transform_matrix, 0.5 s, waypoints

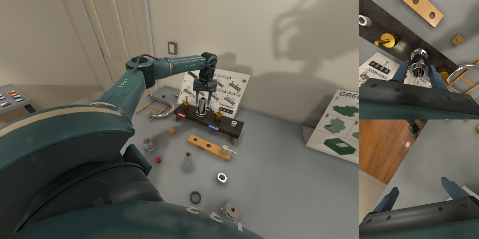R 418 -308 394, 0 1 -100, 42 91 1, 110. L 572 401 172, 1 0 -100, -60 80 -1, 51. Base. Head 47 40. Camera 87 62 532, 52 56 -64, 73 -68 0
right matrix: -0.908 0.419 0.001 0.418 0.419 0.908 0.007 -0.308 0.002 0.007 -1.000 0.394; gripper: 0.110
left matrix: -0.798 -0.602 0.009 0.572 -0.602 0.799 -0.002 0.401 -0.006 -0.007 -1.000 0.172; gripper: 0.051
base: 0.000 0.000 0.000
head: 0.823 0.700

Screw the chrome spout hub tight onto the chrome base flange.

left matrix: 0.147 -0.989 0.004 0.572 -0.989 -0.147 -0.002 0.401 0.003 -0.003 -1.000 0.172
head: 0.821 0.699
